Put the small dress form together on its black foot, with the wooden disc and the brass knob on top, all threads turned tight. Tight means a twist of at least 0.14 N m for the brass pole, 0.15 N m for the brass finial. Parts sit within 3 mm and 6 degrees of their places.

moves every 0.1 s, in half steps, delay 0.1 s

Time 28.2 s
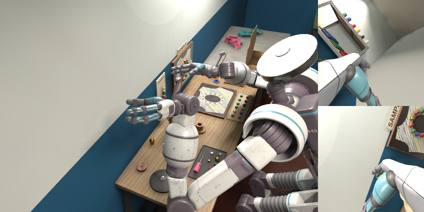C538 R526689569420483442440529575119t521486652i530630654m506630655e654754643 L474647439401488490487534593119t521514652i530370654m506370654e515767420

R500452500e486496469 L500452502e506480560
R500452500e486492471 L502454500500500502500e507478555
R500456500e489488473 L502456500e509476547
R500458500e489486475 L500456500e509474545
R500458500e491486476 L500458500e510472543
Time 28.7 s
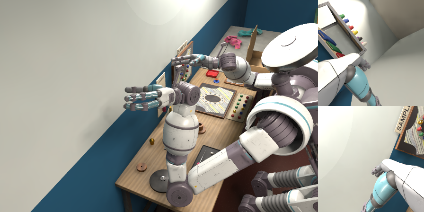C538 R526676569420482442440528574119t521486652i530630654m506630655e650753635 L474634439401487490487533593119t521514652i530370654m506370654e516761436

R500456498e489484475 L502456500e509470545
R500456498e491482476 L502458500e512470543
R500458498e495480474 L500460500e514470540
R500458500502500500500e495480474 L500458500e516468542
R502452500e493478472 L500454500e515464546
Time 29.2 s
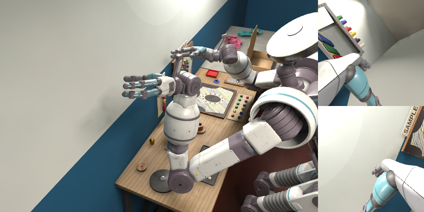C538 R526664569420482442440528574119t521486652i530630654m506630655e647748629 L474623439401487490486533593119t521514652i530370654m506370654e519753448

R500454500e493476472 L502454500e517464544
R500456500e496476471 L502456500502500502500e522464543
R500456498e496476469 L502456500e523462546
R500454498e497476467 L500454500e525460548
R500456500e499474465 L500456500e529460547
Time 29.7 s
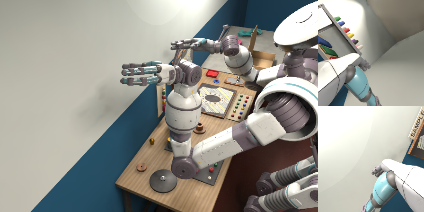C538 R526652569420483442439527575119t521486652i530630654m506630655e646742622 L474611439401487490486532594119t521514652i530370654m506370654e523743460

R500460500e503476464 L500460500e535462548
R500462500e503478458 L500462502e540462555
R500464500e504482452 L500466502e547462559
R498476502e512486449 L497476504498500500500e557468552
R498488502498502500500e508498449 L495486505e553476552
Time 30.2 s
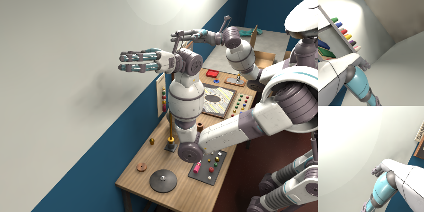C538 R526641569421482442439527575119t521486652i530630654m506630655e646735611 L474600439401487490486532594119t521514652i530370654m506370654e533732473

R498502502e497514454 L495498505498500498500e538486553
R496510501498500498500e490518471 L495506505e517496536
Le501498515
hold
hold
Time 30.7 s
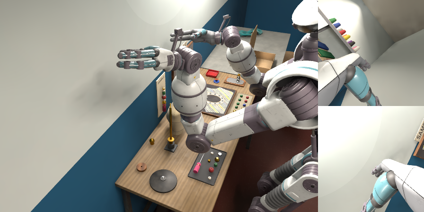C538 R525642570420483442440529574119t521486652i530630654m506630655e647737602 L473599440401488490487534593119t521514652i530370654m506370654e541729483

hold
B498502500
B494506500
B489513500
B484519500
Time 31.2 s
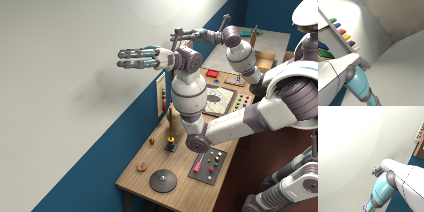C538 R526642569420483442440529574119t521486652i530630654m506630655e647737601 L473599439401488490487534593119t521514652i530370654m506370654e541729482

B479525500
B474529500
B471532500
B469534500
B468536500
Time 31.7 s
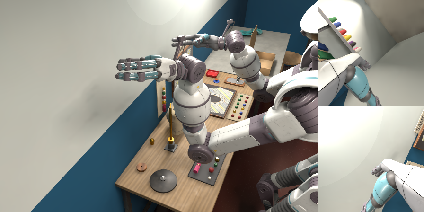C538 R527641551420483442440529574119t521486652i530630654m506630655e649737584 L475599421401488490486534593119t521514652i530370654m506370654e543729464

B468537500
B468536500
B469534501
B472532501
B476528500
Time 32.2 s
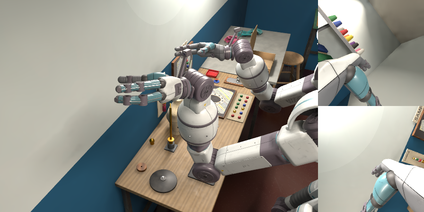C538 R530641525420483442440529575119t521486652i530630654m506630655e651737558 L477599395401488490486534593119t521514652i530370654m506370654e546729439

B480523499
B484517500
B489512500
B495506500
hold
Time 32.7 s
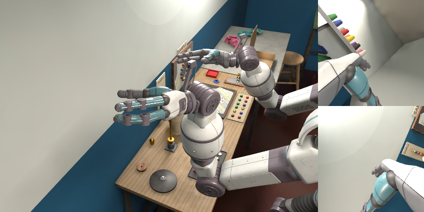C538 R532641510420483442440529575119t521486652i530630654m506630655e653737543 L479599380401488490487534593119t521514652i530370654m506370654e547729424

hold
hold
hold
hold
hold
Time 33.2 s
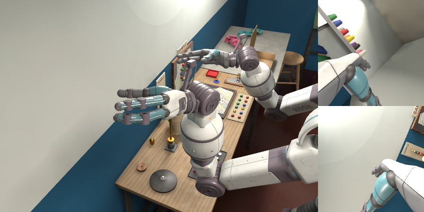C538 R531641511420483442440529575119t521486652i530630654m506630655e653737543 L479599381401488490486534593119t521514652i530370654m506370654e547729424

hold
hold
hold
hold
hold
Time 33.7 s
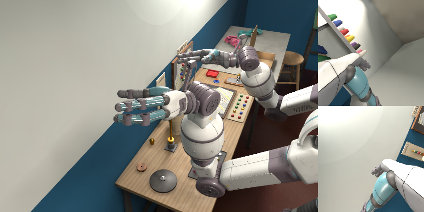C538 R531641510420483442440529575119t521486652i530630654m506630655e653737543 L479599380401488490486534593119t521514652i530370654m506370654e547729424

Ri501500500
Ri502500500m501500500
Ri503500500m502500500
Rm503500500
R500500500
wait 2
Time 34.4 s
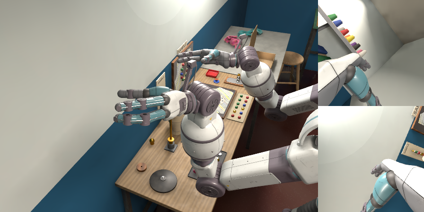C538 R532641510420483442440529575119t521486652i533629654m509630655e653737543 L479599380401488490486534593119t521514652i530370654m506370654e547729424

hold
R499512504505500497500t500502501i501495501m500498500 L498518508498504498500t500498501i500502501m500502500e504518470
R498526508510500492500t500505501i501491501m500494500 L497538516499508496500t500495501i500506501m500506500e509536436
R495542513517500485500t500509501i500490500m500491500 L495564524498512491500t500492501i500508501m500509500e518556393
R495552515522500480500t500511501i500490500m500490500 L494578531496518489500t500490501i500509500m500510500e528560371
R494564519527500477500t500511501i500490500m500490500 L490594539496520489500t500490500i500509500m500511500e551564398
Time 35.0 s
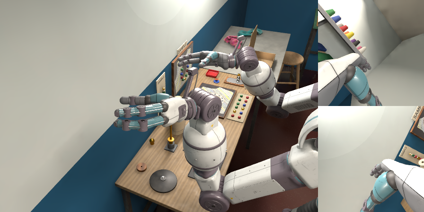C538 R531648512419494441442526577108t521492653i534618655m509623654e656735547 L478608384400491497494535593108t522506653i530378655m506377654e549735412

R494568519528498475500i500490500m500489500 L489600543497522487500t500489500i500510500m500511500e569562443
R493568523528498475500i500490500m500489500 L491600545495522487500t500489500i500510500m500511500e578558467
R493568525530500475500t500502498i500490500m500489500 L493598545495522487500t500490500i500511500m500510500e574550448
R494570521530500475500t500505499i500489500m500489500 L491602543497522487500t500494500i500502500m500502500e572546437
R492568517530500475500t500508499i500489500m500489500 L488600538497522487500t500501500i500499500m500501500e566538426
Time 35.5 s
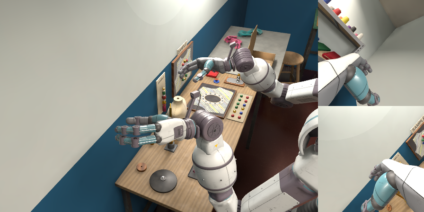C538 R529667518422526443446518582080t522504654i534602655m509605654e664727558 L476635397401503516516539591075t522490653i530395655m506394654e567751393

R491568516528498475500t500510500i500495500m500489500 L488602540495522487500t499500500i500502500m500502500e567532430
R490568518528498475500t500510500i500496500m500495500 L489600543495522487500t500498500i500502500m500501500e567528440
R492570521528500475500t500511500m500496500 L493602545495522485500t500488500i500507500m500504500e569524451
R492570521530500475500t499500500i500499500m500499500 L497600544497522487500t500499500i500501500m500502500e569520453
R491568516530500475500t500505499i500496499m500495499 L500600541497524487500t500496500i500503500m500503500e567518450
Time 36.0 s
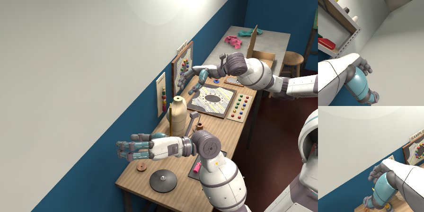C538 R527687523431556453449508585054t522518653i534593655m509593655e666720564 L473661409407515535538539584066t522484654i530398655m506396654e585760377

R491572516530500475500t500501500i500499500m500499500 L503602537495524487500t500504500i500499500m500499500e565514450
R491568516530500475500t500505500 L505600538495522487500m500499500e562508447
R490568518528500475500i500499500m501500500 L510600539497522487500m500499500e558504445
R491572516528498475500t500510499i500495499m500496499 L515602538497522487500e565506462
R489574516530498475500t500502500i500501500m500501500 L519602539495524487500e564506466
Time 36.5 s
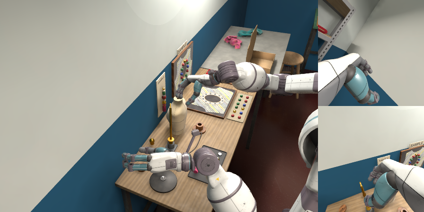C538 R526707528447579471449498586049t521522653i534591654m509591654e662715567 L475689420418527551558537573070t522487654i530397655m506397654e602763364

R489568516529500477500 L523598537495524487500e556498456
R489570514527500477500 L525600536497522487500e548492445
R486566509527500477500 L528600532497522487500
R483560503524500480500 L530598533497522487500
R475552493515500489500 L534598533495522487500e530484441
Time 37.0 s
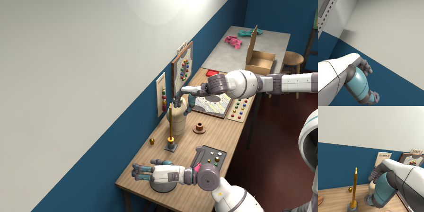C538 R523726533466594492446487583048t521524653i534592654m509592654e655713566 L482715430434537565575532558070t521487654i530397655m506397654e617763353

R470546486 L534598533495522487500e523482439
R469538483 L534598533497522487500e516480442
R473530482 L532598533497524487500e509480447
R484516489 L532598533495524487500e500480449
L534598533495522487500e492480451
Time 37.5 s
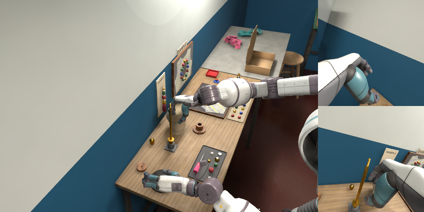C538 R516736530469595496446486583048t521524653i534592654m509592654e648716561 L492742440453547575588525540070t521487654i530397655m506397654e624759340

L534598535497522487500
L532594535497522487500
L523584537496518489500
L512570541496514491500
L499552547497510495500e468504516
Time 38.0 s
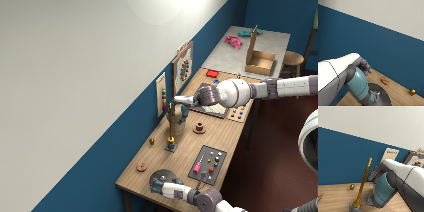C538 R516736529468595496446485583048t521524653i534592654m509592654e647716560 L500766450472553580596516524070t521487654i530397655m506397654e621755332

L490536551e475512534
L488526549e485518544
L490520539e490516539
L494512521e495510524
L496500507e496504509
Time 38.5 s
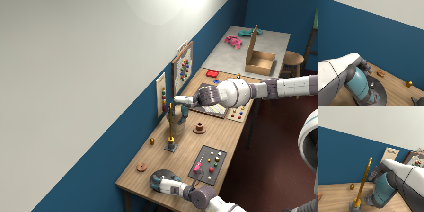C538 R516737529469595496446486583048t521524653i534592654m509592654e648716560 L498775462475555580597515520070t521487654i530397655m506397654e616759340

hold
hold
R489506494t500501500i500499500m500499500
R480518486t500505500i500495500m500495500
R476524479t500508500i500492500m500492500
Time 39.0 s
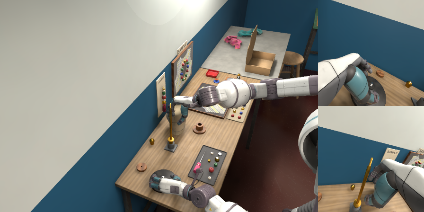C538 R515737528468595496446486583047t521524653i534592654m509592654e647717560 L498775462475555580597515520070t522487654i530397655m506397654e616759341

R478524479t500501500i500500501m500500501
R484522487t500506499i500497499m500497499e486504489
R493518494500502500500t500499500i500498500m500498500
R498510500t500503500i500494500m500495500
Rt500502500m500496500
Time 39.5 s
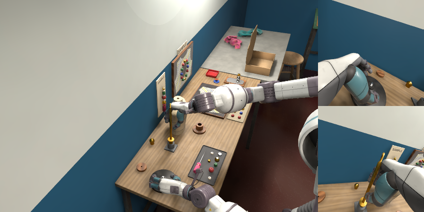C538 R511743525469595496446486583035t521530653i534585655m509585654e643719556 L498775462475555580597515520070t522487654i530397655m506397654e616759341

Rt500503500m500497500
Rt500503499i500497499m500498499
Rt501511498i499494498m500495498
Rt500500501i500501500m500500501
Rt500499501i500500501m500500501
R496500497t499496501i501502501
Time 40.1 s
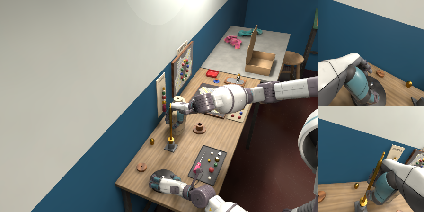C538 R511743525469595496446486583020t522538652i533578654m509580653e643719556 L498775462475555580597515520070t522487654i530397655m506397654e616759341

R495500497500498500500t500502500i500497500m500496500
R495500497t500504500i500495500m500495500
Rt500504500i500495500m500495500
Rt500504500i500495500m500495500
Rt500503500i500495500m500495500
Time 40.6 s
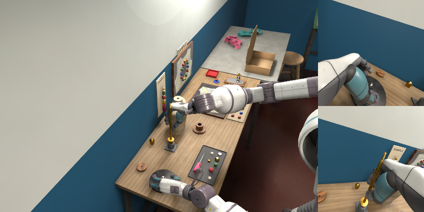C538 R510743524469595496446486583017t522538653i534576655m509576654e642719556 L498775462475555580597515520070t521487654i530397655m506397654e616759341

Rt500503500i500495500m500495500
Rt499504500i500495500m500495500
Ri500494500m500495500
Rt500504500i500494500m500495500
Rt500501500i500498500m500499500
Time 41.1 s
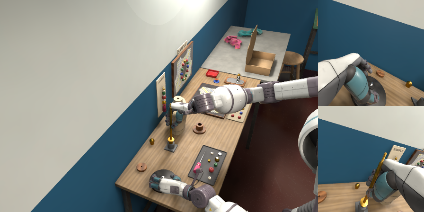C538 R510743524469595496446486583005t521543653i534569655m509568655e642719556 L498775462475555580597515520070t522487654i530397655m506397654e616759341

Rt501507498i499497498m500497498
R500498500t502514496i498494497m499495497 L500502500
R500488500t502517494i498492496m499493496 L505508495
R500472500 L508516491502498500500
R500452500t502516494i498491497m500492496 L507518493
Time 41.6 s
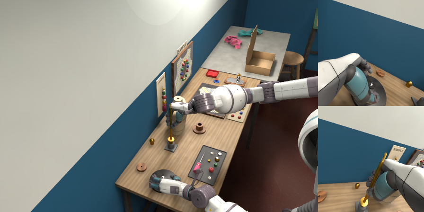C538 R510743525469595496446486583000t522546653i534566654m509566654e642719556 L498776462475555580597515520070t522487654i530397655m506397654e616759341

R500438498i498492497e483474511 L505516497
R499438494t501516495e480472510 L500516498
R497446487500498498500e478478506 L500520500
R495462476500488498500e487484505 Lt497501499m498501500
R492476470500476500500
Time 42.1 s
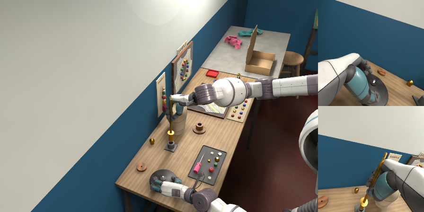C538 R510729523469595496445486582000t522546653i534566654m509567654e638714557 L499778461474553581596516521069t525487654i530397655m508396654e620760342

R488490459500468500500 Lt494502500
R484496448500464500500 L500516500t494501500
R484496440500462500500 Lt493502500m496502501
R484496440498462500500e493488505 Lt492502500
R484496440498462500500e491486506 Lm496502501
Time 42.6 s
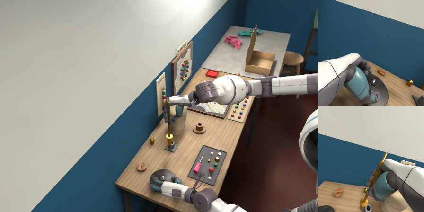C538 R507726511471595488425485564000t522546653i534566654m509567654e637711558 L499778461473553581596516521069t525486653i530397655m508396654e620760342

R483496441498462500500e487486503 Lt491502499m496502501
R483498441498462500500e486488499 Lt491502499m496502501
R482498439500462500500e482488496 Lt490502499m495502500
R482498439498462500500e478488496
R482498439498460500500e476486495 Lt490502499
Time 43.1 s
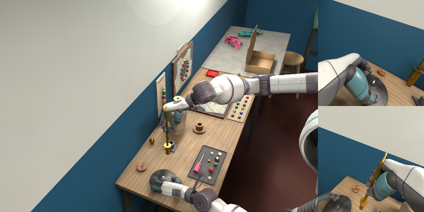C538 R504725495478595479407486535000t522546653i534566654m509567654e633708558 L499778461473553581596516521070t523487653i530397655m506397655e620760342

R481496441498462500500e473484494
R482496439498462500500e469482492
R482498439498462500500e468484487 Lt490502499
R481498441500464500500e466482485
R484502450498468500500
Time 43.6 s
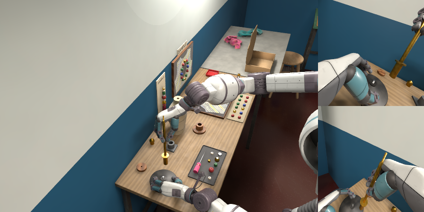C538 R500724478487595472401487502000t522546653i534566654m509567654e625704556 L499777461473553581596516521070t522487653i530397655m505397654e620760342

R486504460498472500500 Lt490501499
R489512475498482500500
R493518482498490500500 Lm498502501
R496528491 Lt489501499
R495532497500498500500
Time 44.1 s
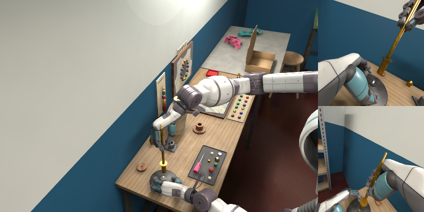C538 R498727468493595469403487481000t522546653i534566654m509567654e620702552 L499777461473553581596516521070t522488653i530397655m505397654e620760342

R496534499
R498530502
R498518502
Lm498502500
hold
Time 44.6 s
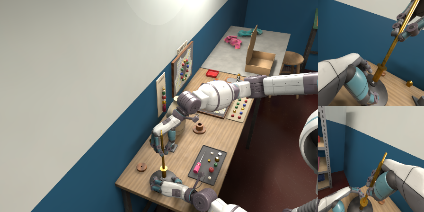C538 R498734468493595469403487480000t522546653i534566654m509567654e621706551 L499777461474553581596516521070t522487653i530397655m505396655e620760342

hold
hold
Lt489501500
hold
Lm498503500
Lt489502499
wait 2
Lt489502498
R496502501
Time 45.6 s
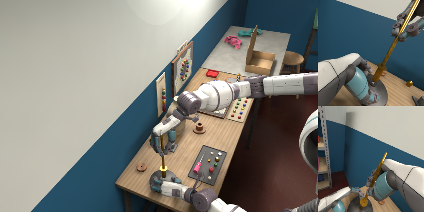C538 R498734468493595469403487480000t522546653i534566654m509567654e621706551 L499777460474553581597515521070t522487654i530397655m506396655e620759342

Lt489503498
R496502501
R496502501
Lt489502499
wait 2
Lt488502499m499503499
hold
R496502501
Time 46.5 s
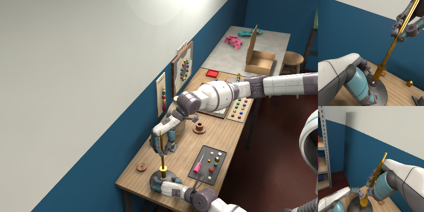C538 R498734468493595469403487480000t522546653i534566654m509567654e621706551 L499777461474553581596515521070t522487653i530397655m506396654e620760342

R493504503 Lm498504500
R493504503
hold
Rt500516494i498493498m499491496
hold
hold
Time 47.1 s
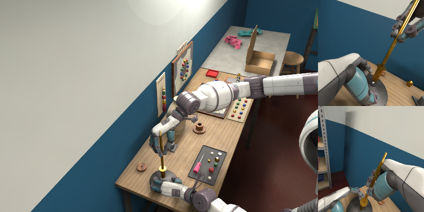C538 R497735468493595469403487480000t522546653i534566655m509567654e620706551 L499777460474553581597515521070t522487653i530397655m506396654e619759342

hold
hold
Lm499505501
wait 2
Lm498504500
hold
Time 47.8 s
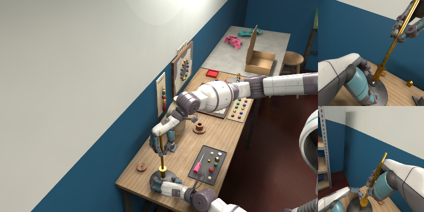C538 R497735468493595469403487480000t522546653i534566655m509567655e620706551 L499777460474553581596515521070t521488653i530397655m506397655e620760342

hold
R496502499 Lt488501500
Lm498504499
R498506500
R498512500
R498516502 Lt494502499m499503500
R498514502 Lt498498499i500503500m500502500
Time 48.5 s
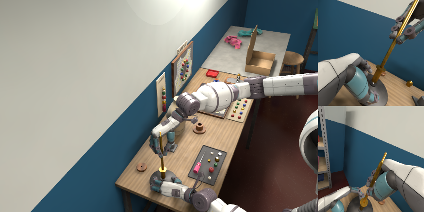C538 R497736468493595469403487480000t522546653i534566655m509566654e620707550 L499777460474553581597515521070t522487654i530397655m506397655e619759341

R498510502 Lt499494499i500505500m500503500
hold
Lt498495500i500501500m498503500
Lt497497500i500498500
Lt497498500m498503500
Lt497499500i500498500m498502500
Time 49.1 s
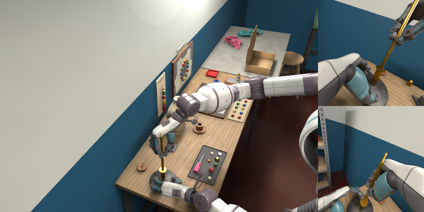C538 R497737468493595470403487480000t521545653i534565654m509566654e621707550 L499778461473553580596516521068t525486654i530400655m508395654e620760342

Li500498500
Lt496500500
Rt500516495i499495498m499493497
Rt500507498i499498499m500497498 L498514502
R496504497t501500500i500501500m501500500 L498512500
R496490497t500499500m500501500 L498510500t496501499
R496472499i500501500m500501500e492482509
R496446499t500500499i500501500m500501500e487470512 Li500499500
R498430502t500500499i500502500m500502500e485464511
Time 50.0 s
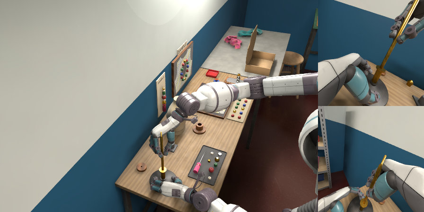C538 R497735468493595469403487480005t521542653i534566655m509567654e620706551 L499778461473553580596516521069t525487653i530398655m508396654e620760342

R498436502506492501500t500496499i500506500m500507500e480458508
R498460500513480498500t500492500i500513500m500511500
R496476497516470499500i500510500m500510500
R495478495518468500500t500497500i500506500
R497476495520468500500t500501500
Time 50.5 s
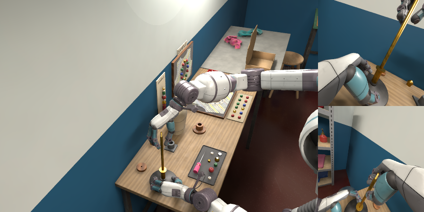C538 R497721468496597476406488468022t521535653i534577654m509577654e615695553 L499778461473553580596516521070t524487653i530398655m507396654e620760342

R497476495521468498500t500502500
R497478495519468498500
R497480495518470500500t500502500
R498484498516476499500
R498486498510482500500t500499500
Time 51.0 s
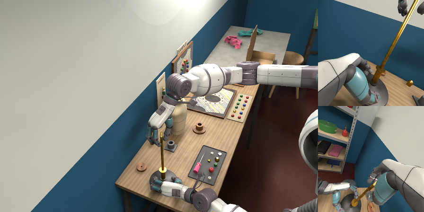C538 R496715468500600493419496441023t521536653i534579654m509579654e606684550 L499778461473553580596516521070t524487653i530398655m507396654e620760342

R498494500506482499500t500502500i500497500m500497500
R498498502502478498500t501501500i500499500m500499500
R498500500500464498500t500499500
R498502500498450500500t500501500i500499500m500498500
R496502499498434500500t500502500m500498500
